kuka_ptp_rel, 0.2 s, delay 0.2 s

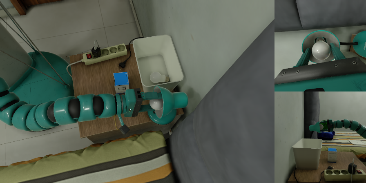R joints -39 12 26 21 58 -14 73, 801 129 243, 75 63 -18, -2 -25 -97, 65. Torso joints 324. Camera 852 -116 900, -19 33 -92, 85 52 1

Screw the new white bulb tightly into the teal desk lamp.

PTP_REL {A1 0.39, A2 0.01, A3 -0.16, A4 0.08, A5 0.15, A6 -0.10, A7 -23.98}
